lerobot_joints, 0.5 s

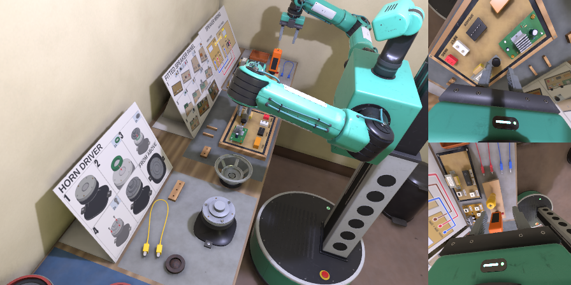R joints 122 92 -100 116 -81 109 -66, 403 -521 256, -1 0 -100, -100 -2 1, 58. L joints 105 10 -111 104 100 -69 -143, 486 -47 97, 2 1 -100, 80 60 2, 36. Torso joints 560. Base. Camera 371 1124 950, 14 -73 -67, -95 -29 12
{"right_j1.pos": 121.6, "right_j2.pos": 91.8, "right_j3.pos": -100.5, "right_j4.pos": 115.6, "right_j5.pos": -81.2, "right_j6.pos": 109.5, "right_j7.pos": -65.5, "right_grip.pos": 53, "left_j1.pos": 105.3, "left_j2.pos": 9.8, "left_j3.pos": -111.5, "left_j4.pos": 103.9, "left_j5.pos": 99.8, "left_j6.pos": -68.8, "left_j7.pos": -143.5, "left_grip.pos": 32, "t1.pos": 560.3, "forward.pos": 0.0, "left.pos": 0.0, "turn_left.pos": 0.0}

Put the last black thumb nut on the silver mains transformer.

{"right_j1.pos": 121.6, "right_j2.pos": 91.8, "right_j3.pos": -100.5, "right_j4.pos": 115.6, "right_j5.pos": -81.3, "right_j6.pos": 109.5, "right_j7.pos": -65.6, "right_grip.pos": 53, "left_j1.pos": 112.5, "left_j2.pos": 14.1, "left_j3.pos": -110.9, "left_j4.pos": 100.9, "left_j5.pos": 105.7, "left_j6.pos": -72.4, "left_j7.pos": -118.4, "left_grip.pos": 42, "t1.pos": 560.1, "forward.pos": 0.0, "left.pos": 0.0, "turn_left.pos": 0.0}
